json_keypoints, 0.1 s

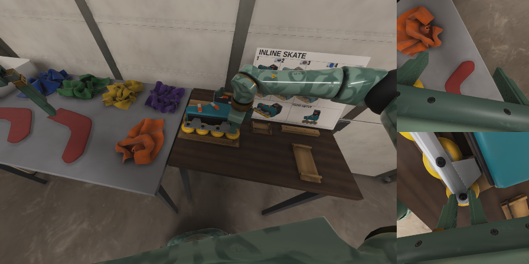R 483 -208 879, 0 -1 -100, 81 -58 1, 19. L 398 320 1108, 0 0 -100, -45 89 0, 110. Base. Camera 159 -12 1316, 60 -10 -80, -16 -99 0
{"right": {"points": [482.6, -205.8, 999.5, 467.0, -196.0, 879.3, 499.0, -219.0, 879.7]}, "left": {"points": [398.4, 320.1, 1228.2, 368.5, 378.1, 1108.3, 427.5, 262.3, 1108.1]}, "base": [0.0, 0.0, 0.000]}

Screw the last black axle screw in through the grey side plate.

{"right": {"points": [482.4, -205.9, 1000.0, 462.9, -205.4, 879.9, 502.1, -209.3, 880.0]}, "left": {"points": [398.5, 320.3, 1228.1, 368.6, 378.2, 1108.2, 427.7, 262.4, 1108.0]}, "base": [-0.1, 0.1, 0.000]}
